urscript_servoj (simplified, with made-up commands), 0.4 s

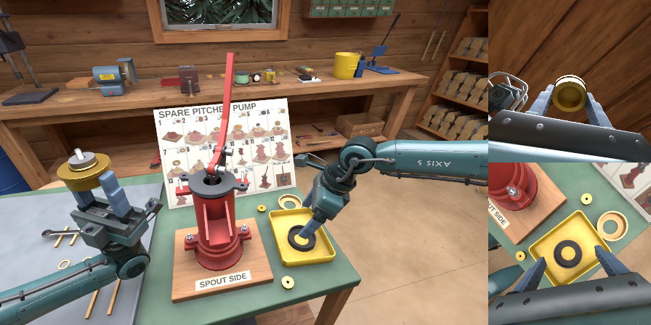R joints 101 62 -115 109 -83 56 -20, 459 -244 82, 15 29 -95, 89 -47 0, 92. L joints 51 36 -83 94 58 103 149, 418 155 303, 0 0 100, 48 88 0, 58. Torso joints 412. Base. Head -11 34. Camera 116 -17 508, 81 -16 -57, -20 -98 0
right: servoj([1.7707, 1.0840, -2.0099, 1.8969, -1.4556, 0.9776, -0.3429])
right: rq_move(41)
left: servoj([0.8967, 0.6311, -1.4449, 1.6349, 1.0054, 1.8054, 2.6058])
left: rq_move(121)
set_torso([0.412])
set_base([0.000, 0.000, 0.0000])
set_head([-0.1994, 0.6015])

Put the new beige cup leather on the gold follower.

right: servoj([1.8245, 0.9091, -2.0602, 1.7396, -1.5821, 0.9876, 0.3898])
left: servoj([0.8984, 0.6327, -1.4437, 1.6400, 1.0064, 1.8020, 2.6040])
left: rq_move(144)
set_base([0.000, 0.000, -0.0001])
set_head([-0.1983, 0.6005])
